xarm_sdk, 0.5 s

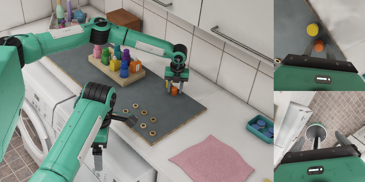R 471 -172 306, 0 0 -100, 0 -100 0, 110. L 750 468 37, 0 1 -100, 100 -8 0, 45. Base. Camera 572 -866 1101, 0 78 -63, 100 3 3
right.set_servo_cartesian([471.1, -172.3, 305.7, 180.0, 0.1, 0.0])
right.set_gripper_position(850)
left.set_servo_cartesian([750.4, 467.8, 36.6, 179.9, -0.3, 85.4])
left.set_gripper_position(345)
base.move(0.0, 0.0, 0.0)

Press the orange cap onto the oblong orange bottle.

right.set_servo_cartesian([470.6, -172.5, 305.4, 179.9, 0.1, 0.0])
left.set_servo_cartesian([750.0, 467.7, 35.8, 179.9, -0.3, 85.4])
left.set_gripper_position(36)
